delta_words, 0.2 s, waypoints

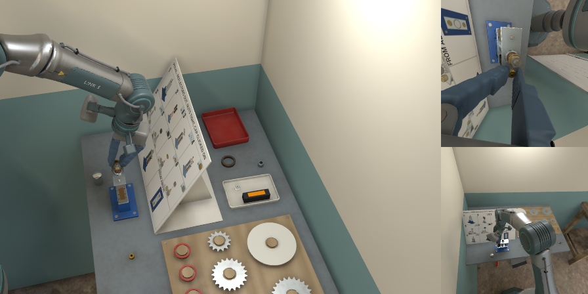R -246 999 870, -31 95 0, -95 -31 -1, 12. Base. Camera 1145, 3 73 68, 100 -4 0

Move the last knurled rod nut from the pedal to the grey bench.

R up 6 near 1 tipaway 0 close 3 B500500500
